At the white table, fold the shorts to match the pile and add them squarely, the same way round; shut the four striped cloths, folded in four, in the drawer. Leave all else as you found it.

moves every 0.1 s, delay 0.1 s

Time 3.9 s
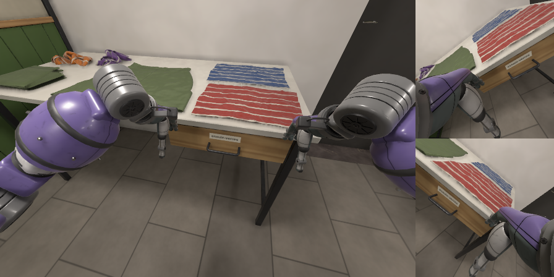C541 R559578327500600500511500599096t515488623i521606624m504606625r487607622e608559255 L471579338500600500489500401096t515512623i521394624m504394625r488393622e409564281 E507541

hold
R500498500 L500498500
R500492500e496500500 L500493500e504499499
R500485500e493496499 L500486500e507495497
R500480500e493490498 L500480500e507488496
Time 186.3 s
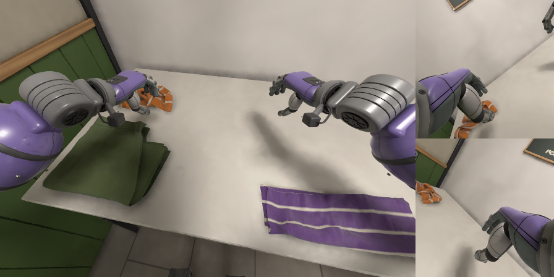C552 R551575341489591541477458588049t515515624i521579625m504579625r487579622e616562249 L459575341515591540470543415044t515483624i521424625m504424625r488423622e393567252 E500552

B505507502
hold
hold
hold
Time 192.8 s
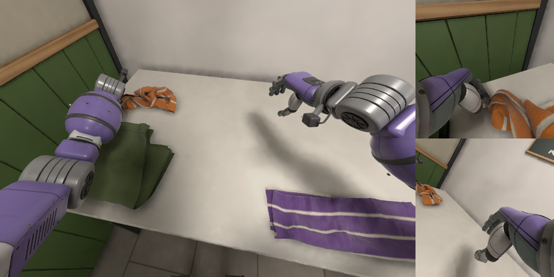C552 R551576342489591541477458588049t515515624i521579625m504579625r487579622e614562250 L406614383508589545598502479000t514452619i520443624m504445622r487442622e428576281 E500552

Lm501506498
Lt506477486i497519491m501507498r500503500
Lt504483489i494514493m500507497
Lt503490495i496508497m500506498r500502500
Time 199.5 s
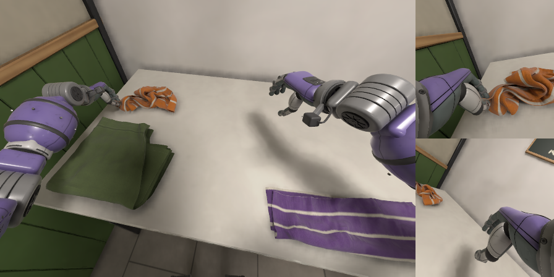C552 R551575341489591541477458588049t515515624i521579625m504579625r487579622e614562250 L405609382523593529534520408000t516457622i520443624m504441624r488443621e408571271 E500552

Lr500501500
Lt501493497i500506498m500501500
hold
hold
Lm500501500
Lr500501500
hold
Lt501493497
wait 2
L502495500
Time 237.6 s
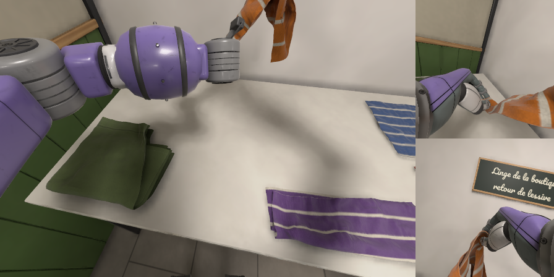C552 R542493374472573563526443578000t515545622i521556625m504555624r487552622e597517285 L497564371526564572592507461006t515462624i521441625m504440625r488441621e439533301 E500552

Lt500504500
hold
Lt500499500r500501500
Lt500503500i500497500m500497500r500497500
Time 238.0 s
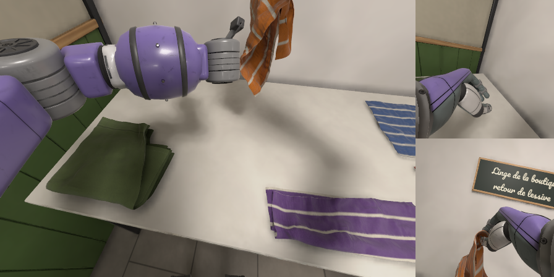C552 R542493374472573563526443578000t515545622i521556625m504555624r487552622e597517285 L497564371526564572592507461014t515468624i521439626m504439625r488438621e439533301 E500552

hold
hold
Lt500501500r500500501
L499500500t500503500i500497500m500497500r500497500
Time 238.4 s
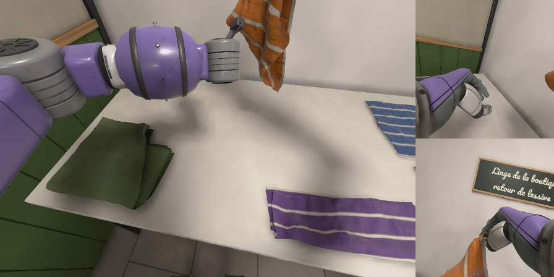C552 R542493374472573563526443578000t515545622i521556625m504555624r487552622e597517285 L497564371526564572592507461019t515471624i521436626m504436625r488435621e439533301 E500552

L498501499501501499500t501500500i500499500m500499500r500499500e495497499
L493503496502504497500t500505500i500495500m500495500r500495500e483503496
L488504492504507495500t500501500i500499500m500499500r500499500e471513492
L485506490505509494500t500506500i500495500m500495500r500495500e463522487
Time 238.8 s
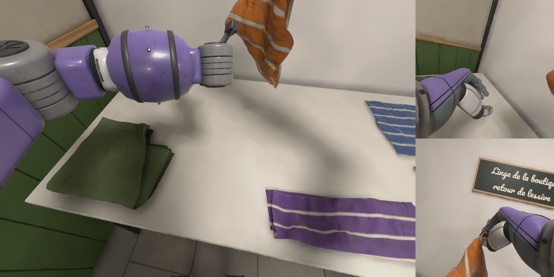C552 R542493374472573563526443578000t515545622i521556625m504555624r487552622e596517285 L495565370531562572590505457026t515473624i521433626m504432625r488432622e435533300 E500552

L484506489506510494500t500502500i500498500m500498500r500498500e463524484
L485506490506510494500t500505500i500495500m500495500r500495500e465522482
L486506490506510494500t500502500i500498500m500498500r500498500e466522479
L485507490506510494500t500505500i500495500m500495500r500495500e468522477
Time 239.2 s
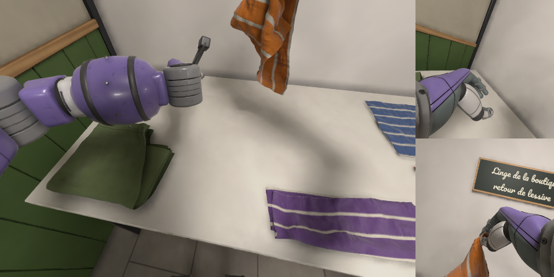C552 R542493374472573563526443578000t515545622i521556625m504555624r487552622e597517285 L489567365547552571583501445034t515477624i521429626m504428625r488428622e420542294 E500552

L485508490506509494500t500503500i500497500m500497500r500497500e470522475
L486508491506508494500t500505500i500495500m500496500r500496500e474521475
L486508492506508494500t500502500i500497500m500497500e477520474
L489508493506506495500t500505500i500496500m500496500r500496500e482517477
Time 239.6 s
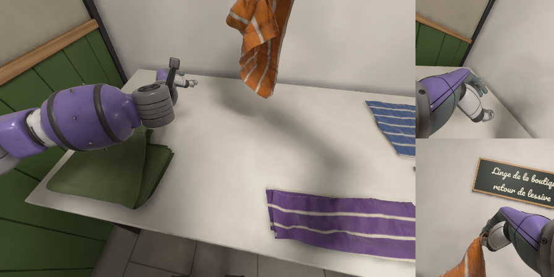C552 R542493374472573563526443578000t515545622i521556625m504555624r487552622e597517285 L484570361560541568575500434043t515482624i521424626m504424626r488423622e407552283 E500552

L491507494505505496500t500506500i500495500m500494500r500494500e487513481
L495504497503503497500e492507488
L498502499e497503495
hold
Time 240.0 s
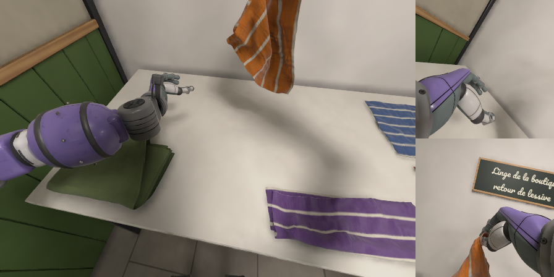C552 R542493374472573563526443578000t515545622i521556625m504555624r487552622e597517286 L481572359566534567571500429054t515488624i521419626m504418626r487418622e401558275 E500552

hold
hold
hold
hold
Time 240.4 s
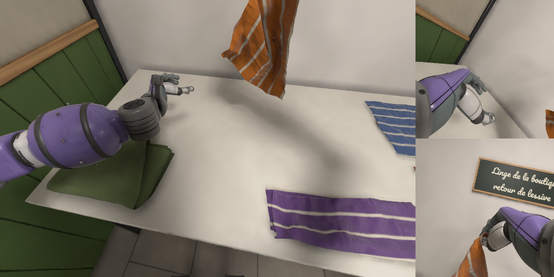C552 R542493374472573563526443578000t515545622i521556625m504555624r487552622e597517285 L481572359566534567571500429055t515488624i521418626m504417626r487417622e401558275 E500552

hold
hold
hold
hold
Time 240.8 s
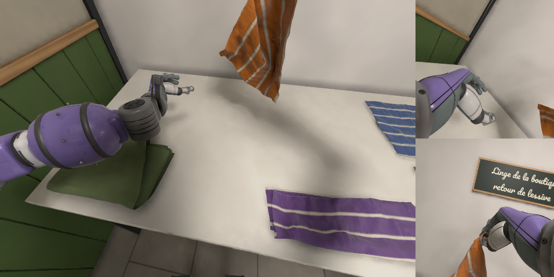C552 R542493374472573563526443578000t515545622i521556625m504555624r487552622e597517285 L481572359566534567571500429055t515488624i521418626m504417626r487417622e401558275 E500552

hold
hold
hold
hold
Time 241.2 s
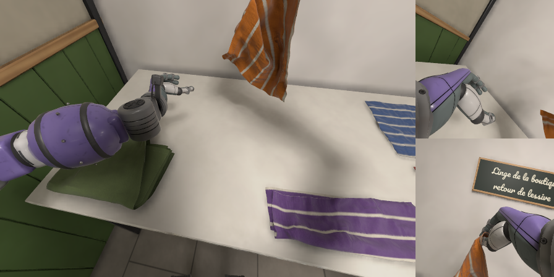C552 R542493374472573563526443578000t515545622i521556625m504555624r487552622e597517285 L481572359566534567571500429055t515488624i521418626m504417626r487417622e401558275 E500552

hold
hold
hold
hold
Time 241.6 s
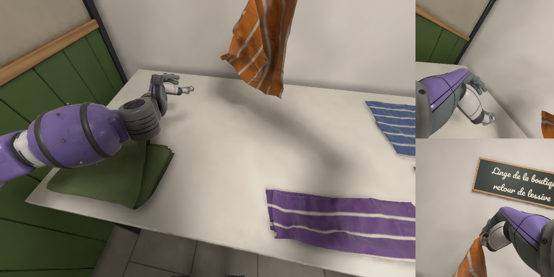C552 R542493374472573563526443578000t515545622i521556625m504555624r487552622e597517285 L481572359566534567571500429055t515488624i521418626m504417626r487417622e401558275 E500552

hold
hold
hold
hold
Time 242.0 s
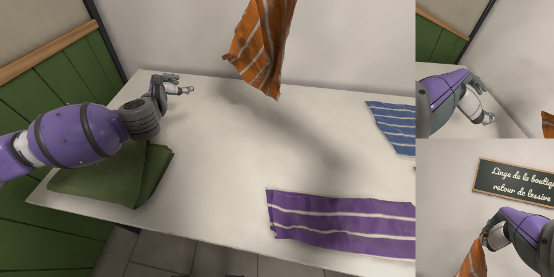C552 R542493374472573563526443578000t515545622i521556625m504555624r487552622e597517285 L481572359566534567571500430055t515488624i521418626m504417626r487417622e401558275 E500552

hold
hold
hold
hold
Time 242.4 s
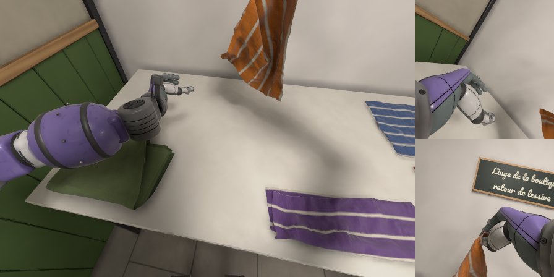C552 R542493374472573563526443578000t515545622i521556625m504555624r487552622e597517285 L481572359566534567571500430055t515488624i521418626m504417626r487417622e401558275 E500552

hold
hold
hold
hold
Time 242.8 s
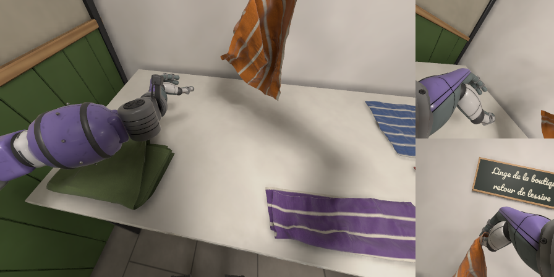C552 R542493374472573563526443578000t515545622i521556625m504555624r487552622e597517285 L481572359566534567571500430055t515488624i521418626m504417626r487417622e401558275 E500552

hold
hold
hold
hold
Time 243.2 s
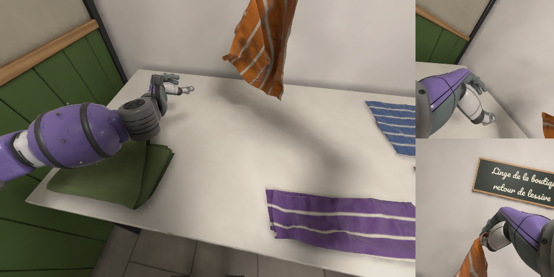C552 R542493374472573563526443578000t515545622i521556625m504555624r487552622e597517285 L481572359566534567571500430055t515488624i521418626m504417626r487417622e401558275 E500552

hold
hold
hold
hold
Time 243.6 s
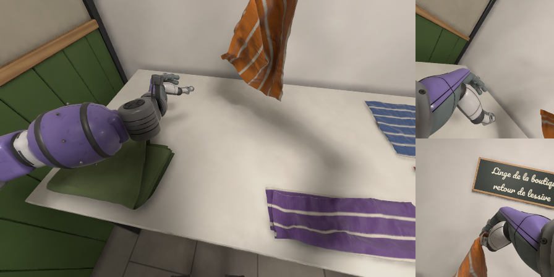C552 R542493374472573563526443578000t515545622i521556625m504555624r487552622e597517285 L481572359566534567571500430055t515488624i521418626m504417626r487417622e401558275 E500552

hold
hold
hold
hold
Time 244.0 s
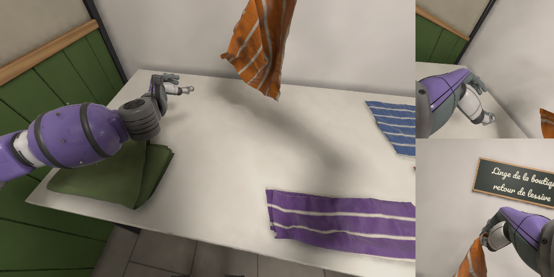C552 R542493374472573563526443578000t515545622i521556625m504555624r487552622e597517285 L481572359566534567571500430055t515488624i521418626m504417626r487417622e401558275 E500552

hold
hold
hold
hold
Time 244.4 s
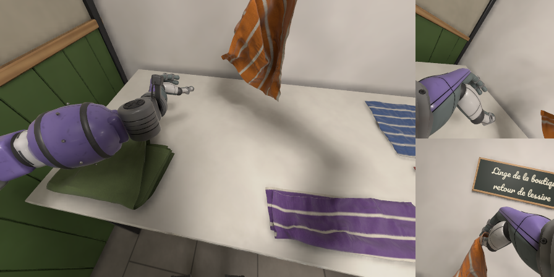C552 R542493374472573563526443578000t515545622i521556625m504555624r487552622e597517285 L481572359566534567571500430055t515488624i521418626m504417626r487417622e401558275 E500552

hold
hold
hold
hold
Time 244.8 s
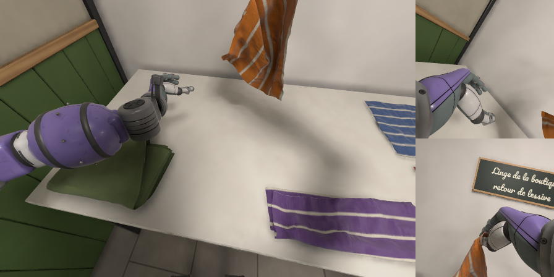C552 R542493374472573563526443578000t515545622i521556625m504555624r487552622e597517285 L481572359566534567571500430055t515488624i521418626m504417626r487417622e401558275 E500552

R497500501500503500500 L500500498
R493500502500506500500 L501500495500499500500e501507497
R489500502500509500500 L501500492500498499500e503511496
R487500503500511500500 L502501490499497499500e503511496
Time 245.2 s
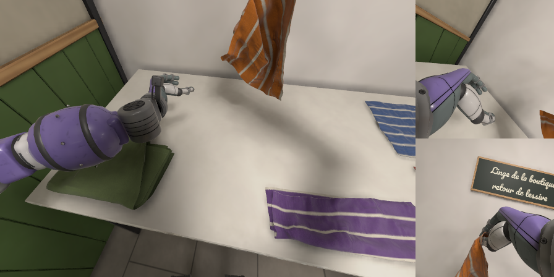C552 R540493374476573564531443576000t515545622i521556625m504555624r487552622e595517287 L481572358566534567572500430055t515488624i521418626m504417626r487417622e401559274 E500552

R486499503500513500500 L503501489499497499500e504511497
R485500503500513500500 L503501490500497499500m500501500r500501500e504512497
R485500503500513500500 L503501490500497499500e504512496
R486499503500513500500 L502500490500497499500e505511496
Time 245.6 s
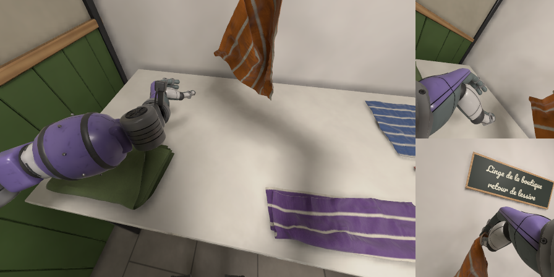C552 R535493376488573568544443569000t515545622i521556625m504555624r487552622e586513292 L482572353563533570575498433055t515488624i521418626m504418626r487418622e403564273 E500552

R486500503500513499500 L503501489500497498500e505511496
R486501503500513499500 L503501489500497498500t500499500i500501500e505512496
R486500504500512500500 L503501490500497499500e506512496
R486500504500512500500 L502501490499497499500e506512495
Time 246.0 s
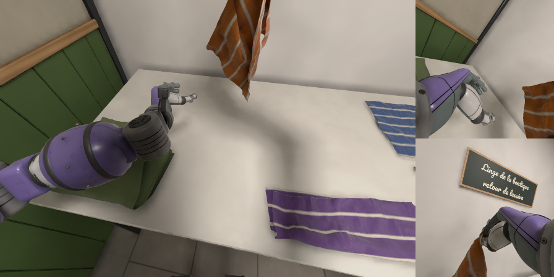C552 R529493377502573569557443559000t515545622i521556625m504555624r487552622e574509296 L483573349561532573578496437055t515488624i521419626m504418626r488418622e405569271 E500552

R485499503500513500500 L503501489499498499500e507512495
R485500503500513500500i499490496 L503501489500498499500m500501500e506511496
R486500504500513500500 L502500490500497499500e507509497
R486500504500513500500 L503500490500497499500e506507498
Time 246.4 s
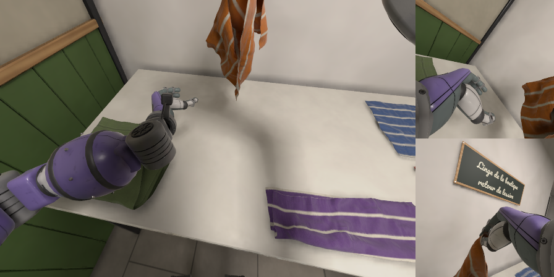C552 R523493379515573567567443547000t515545622i521556625m504555624r487552622e560506299 L484573344558532575580495440054t515488624i521419626m504419626r488418622e408574269 E500552

R486500504500513500500 L503501490500497499500
R485500504500512500500 L503502489500497499500t500499500r500501500
R485500504500512499500e455491492 L502501489500497499500
R486500504500512499500e450489487 L502501490499497499500e508510496
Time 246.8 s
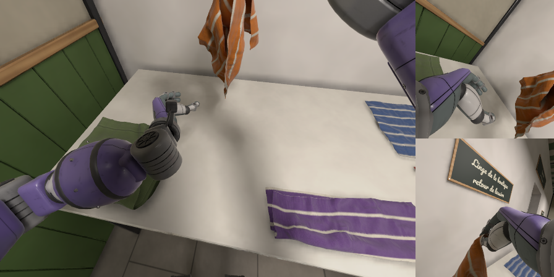C552 R518493380527573562575443534000t515545622i521556625m504555624r487552622e542503298 L485573340555531577582494444053t515487624i521419626m504419626r488419622e411577268 E500552

R489499503501510500500 L502500492499498499500e509512494
R493499501501507500500 L502500494500499499500e507510494
R498500501500504500500 L501500497
hold
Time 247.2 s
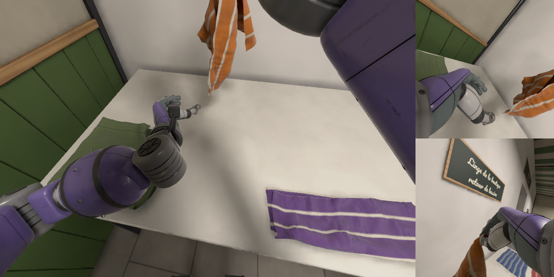C552 R514493381535573559579443524000t515545622i521556625m504555624r487552622e523500293 L485573337553531579584492446053t515487624i521419626m504419626r488419622e414581266 E500552

R500500500
hold
hold
hold
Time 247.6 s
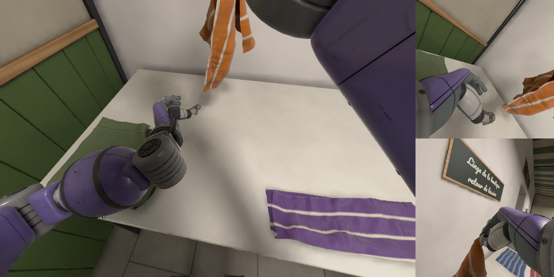C552 R514493381536573558579443523000t515545622i521556625m504555624r487552622e520500291 L486573336554531579584492446053t515487624i521419626m504419626r488419622e414581266 E500552

hold
hold
hold
hold
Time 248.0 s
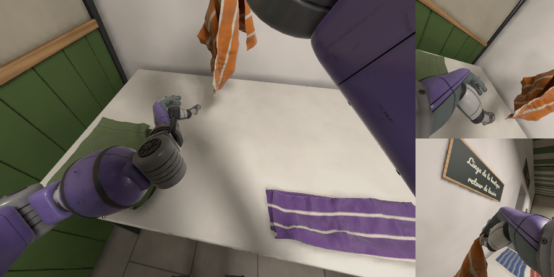C552 R514493381536573558579443523000t515545622i521556625m504555624r487552622e521500292 L486573336554531579584492446053t515487624i521419626m504419626r488419622e414581266 E500552

hold
hold
hold
hold
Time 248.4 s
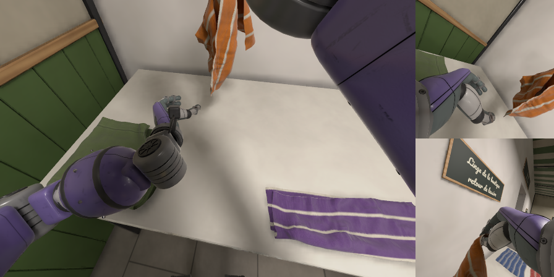C552 R514493381536573558579443523000t515545622i521556625m504555624r487552622e521500292 L486573336554531579584492446053t515487624i521419626m504419626r488419622e414581266 E500552

hold
hold
hold
hold
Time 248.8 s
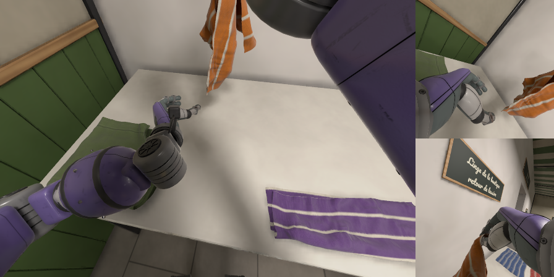C552 R514493381536573558579443523000t515545622i521556625m504555624r487552622e521500292 L486573336554531579584492446053t515487624i521419626m504419626r488419622e414581266 E500552

hold
hold
hold
hold
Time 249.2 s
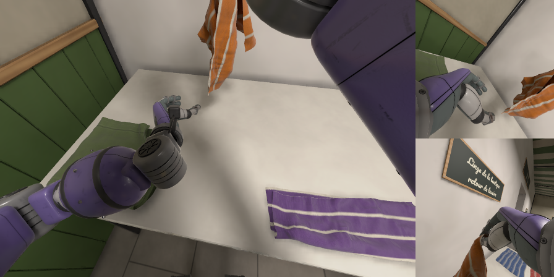C552 R514493381536573558579443523000t515545622i521556625m504555624r487552622e521500292 L486573336554531579584492446053t515487624i521419626m504419626r488419622e414581266 E500552

hold
hold
hold
hold
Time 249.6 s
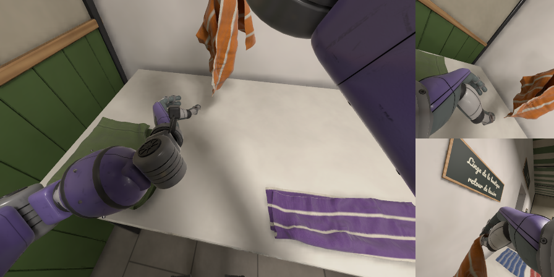C552 R514493381536573558579443523000t515545622i521556625m504555624r487552622e521500292 L486573336554531579584492446053t515487624i521419626m504419626r488419622e414581266 E500552

hold
hold
hold
hold
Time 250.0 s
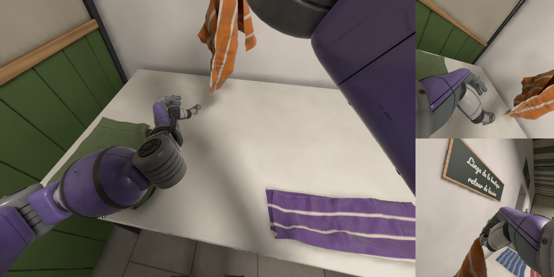C552 R514493381536573558579443523000t515545622i521556625m504555624r487552622e521500292 L486573336554531579584492446053t515487624i521419626m504419626r488419622e414581266 E500552

hold
hold
hold
hold
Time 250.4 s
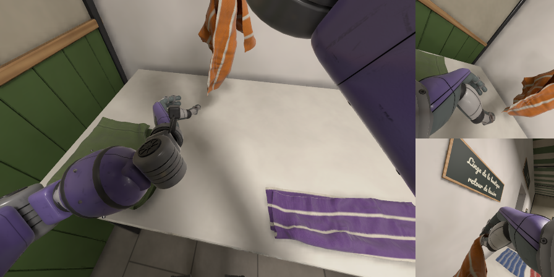C552 R514493381536573558579443523000t515545622i521556625m504555624r487552622e521500292 L486573336554531579584492446053t515487624i521419626m504419626r488419622e414581266 E500552

hold
hold
hold
hold
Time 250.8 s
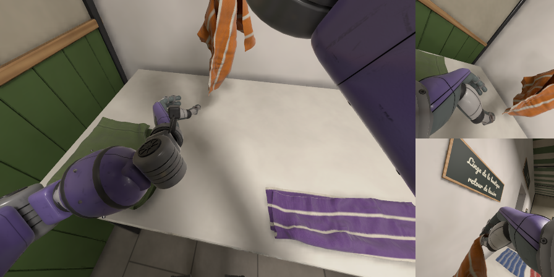C552 R514493381536573558579443523000t515545622i521556625m504555624r487552622e521500292 L486573336554531579584492446053t515487624i521419626m504419626r488419622e414581266 E500552

hold
hold
hold
hold
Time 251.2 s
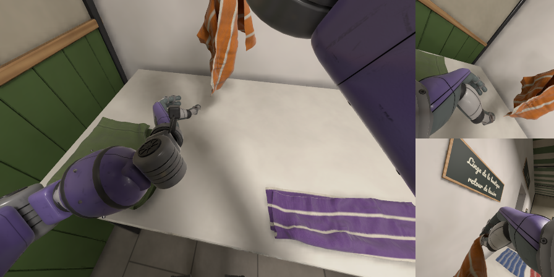C552 R514493381536573558579443523000t515545622i521556625m504555624r487552622e521500292 L486573336554531579584492446053t515487624i521419626m504419626r488419622e414581266 E500552

hold
hold
hold
hold
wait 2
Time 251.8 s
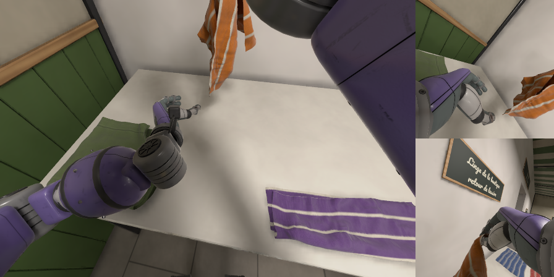C552 R514493381536573558579443523000t515545622i521556625m504555624r487552622e521500292 L486573336554531579584492446053t515487624i521419626m504419626r488419622e414581266 E500552

hold
hold
hold
L504501503500497499500t500499500i500501500m500501500r500501500
L509502507501495498500t500496500i500502500r500503500e521512502
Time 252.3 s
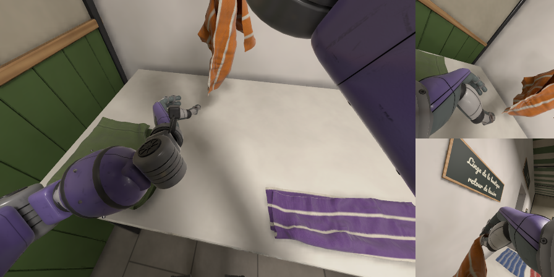C552 R514493381536573558579443523000t515545622i521556625m504555624r487552622e521500292 L486573337553531579584492447053t515487624i521419626m504419626r488419622e414581266 E500552

L514502511501493498500t500498500m500503500r500502500e532518501
L518503514502491497500t500496500i500502500r500503500e541520500
L519503515502490496500t501491499i500506499m500504499e544518500
L518503514502491496500t501500500i500501500m500501500r500503500e542515499
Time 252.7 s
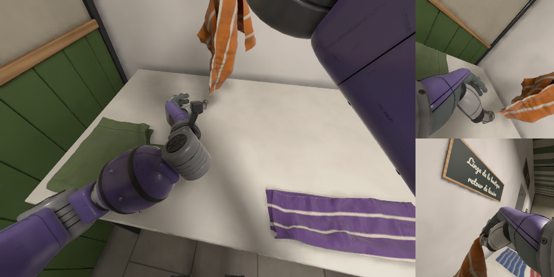C552 R514493381536573558579443523000t515545622i521556625m504555624r487552622e521500292 L492575342545527585589489456046t515483624i521422626m504422626r488422622e427588267 E500552

L516504516501494497500t500496500i500503500m500503500
L512505518t499501500m500502500r500502500
L508504517t500497500m500501500
L505503512t500501500m500501500
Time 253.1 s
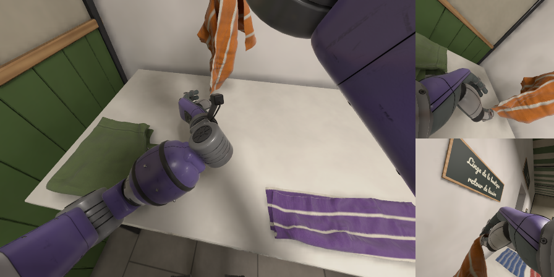C552 R514493381536573558579443523000t515545622i521556625m504555624r487552622e521500292 L498576349539524589592487463039t515480624i521425625m504425625r488425622e441591268 E500552

L503501506
hold
hold
hold
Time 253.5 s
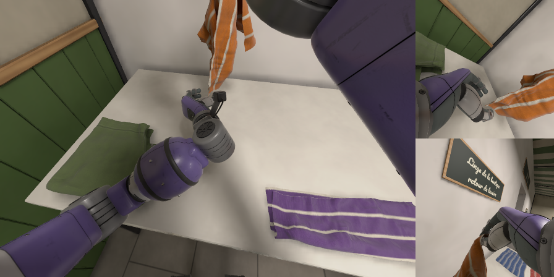C552 R514493381536573558579443523000t515545622i521556625m504555624r487552622e521500292 L499577352540524589592487463040t515480624i521426625m504426625r488425622e443591269 E500552

hold
L501501503t500499500i500501500r500501500
L503502508t500495500i500503500m500502500r500503500
L506503512t500499500i500502500
L507504514t500497500i500502500r500504500
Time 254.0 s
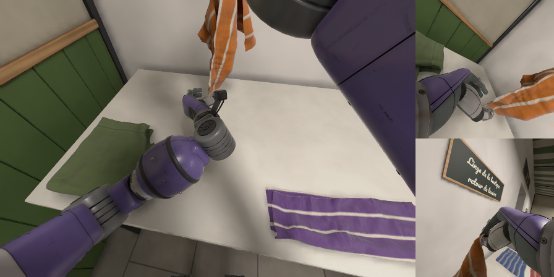C552 R514493381536573558579443523000t515545622i521556625m504555624r487552622e521500292 L500577354540524589592487463036t515478624i521428625m504427625r488427622e443591270 E500552

L505503511t500492498i500505499m500503499
L502502506t499500500i500501500m500501500e502496505
L501501502t500495500i500503500m500502500
L500500501t500502501i500500501
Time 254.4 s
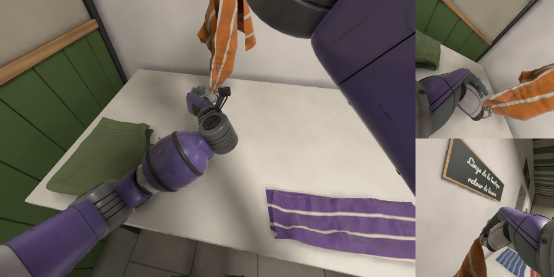C552 R514493381536573558579443523000t515545622i521556625m504555624r487552622e521500292 L502578358540524589592487463030t515475624i521430625m504429625r488430622e446589272 E500552

Lt501497500i500502500
Lt500500501i500502500m500502500r500503500
Lt500499500m500501500
Lt500493499i500505499m500502500
Lt500499500i500501500m500499500
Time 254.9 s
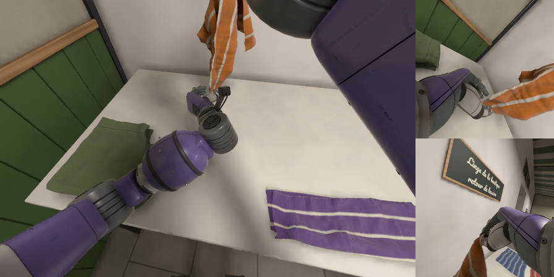C552 R514493381536573558579443523000t515545622i521556625m504555624r487552622e521500292 L502578358540524589592487463026t515473624i521433625m504431625r488432622e446589272 E500552

Lt500499500i500502500m500502500r500503500
Li500499500m500500501
Lt500495499i500503500m500502500
Lt500500501i500501500m500504500
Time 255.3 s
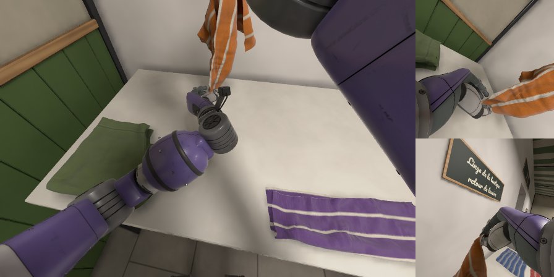C552 R514493381536573558579443523000t515545622i521556625m504555624r487552622e521500292 L502578358540524589592487463021t515470624i521435625m504432625r488435622e446589272 E500552

Lt500496499i500502499m500502499
Lt500502500i500499500m500502500
Lt500497499i500501500r500503500
Lt501493498i500504499m500502499
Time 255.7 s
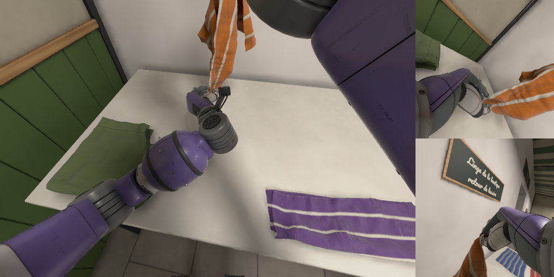C552 R514493381536573558579443523000t515545622i521556625m504555624r487552622e521500292 L502578358540524589592487463017t515468624i521437625m504435625r488436622e446589272 E500552

Lt500500501i500502501m500504500r500502500
Lt500499500i500501500m500502500
Lt499504502i500499501m500500501
Lm500501500
Lt500500501i500502500m500502500r500503500
Lt500496499m500501500
